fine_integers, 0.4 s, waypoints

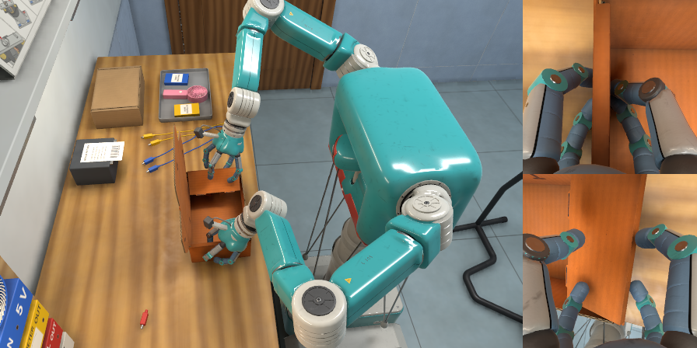R 468 -54 87, 35 26 -90, -57 -71 -42, 61, tips 0 -37 123, 38 0 123, 0 37 123, -40 0 123. L 500 164 26, 63 0 -78, 57 -68 46, 14, tips 0 7 121, 21 0 122, 0 -20 122, -6 0 121. Base. Camera 474 725 958, -11 -65 -75, -99 12 3
46849,-5426,8662,-25791,9417,-3449,6110,0,-3747,12314,3781,0,12332,0,3703,12320,-3959,0,12295,50017,16412,2569,25040,10961,8860,1436,0,731,12141,2077,0,12172,0,-2045,12185,-648,0,12148,0,0,0

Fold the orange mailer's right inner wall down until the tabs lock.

47205,-5428,8136,-25912,9454,-3560,6012,0,-3682,12326,3704,0,12295,0,3550,12306,-3259,0,12295,49999,16810,1186,25231,10582,8518,0,0,415,11959,1596,0,12021,0,-1626,12078,-244,0,11947,8,1,-1
